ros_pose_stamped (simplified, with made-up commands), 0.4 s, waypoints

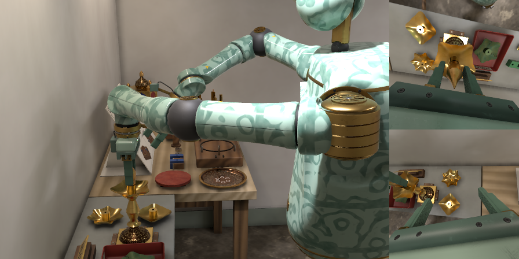R 567 -228 242, 56 30 -77, 48 -88 0, 100. L 569 -30 199, 1 0 -100, -19 98 0, 39. Base. Camera 161 1074 714, 19 -93 -31, -98 -20 -2
right_pose: {position: {x: 0.5668, y: -0.2284, z: 0.2418}, orientation: {x: -0.912, y: -0.233, z: -0.327, w: 0.082}}
right_gripper: {position: 0.1002}
left_pose: {position: {x: 0.5690, y: -0.0298, z: 0.1992}, orientation: {x: -0.096, y: 0.995, z: 0.002, w: 0.003}}
left_gripper: {position: 0.0389}
base: {forward: 0.0000, left: 0.0000, turn_left: 0.000}

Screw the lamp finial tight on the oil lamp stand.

right_pose: {position: {x: 0.5660, y: -0.2287, z: 0.2412}, orientation: {x: -0.913, y: -0.233, z: -0.326, w: 0.081}}
left_pose: {position: {x: 0.5694, y: -0.0304, z: 0.1984}, orientation: {x: -0.518, y: 0.856, z: 0.002, w: 0.004}}
base: {forward: -0.0001, left: -0.0003, turn_left: 0.000}
